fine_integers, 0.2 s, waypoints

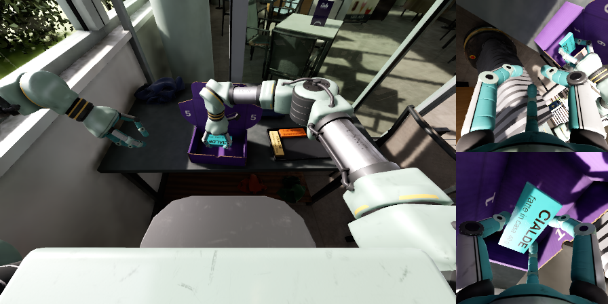R 527 46 873, 0 0 -100, -100 9 0, 64, tips 0 -47 146, 30 21 145, -31 21 145. L 432 302 999, 4 -57 -82, 93 -27 24, 35, tips 0 25 147, 22 -13 146, -22 -13 147. Base. Camera 99 4 1401, 58 0 -82, 0 -100 0
52704,4569,87307,21107,-23214,35,6440,0,-4664,14645,3050,2084,14540,-3054,2092,14529,43171,30239,99920,21213,14711,-4126,3525,0,2535,14684,2202,-1329,14643,-2245,-1274,14651,0,0,0

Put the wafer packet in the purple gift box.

52541,4657,82960,21155,-23260,50,4956,0,-3273,14449,2750,1184,14340,-2654,1192,14329,43188,30177,99940,21217,14707,-4120,3534,0,2533,14689,2215,-1331,14639,-2290,-1239,14662,0,-2,1
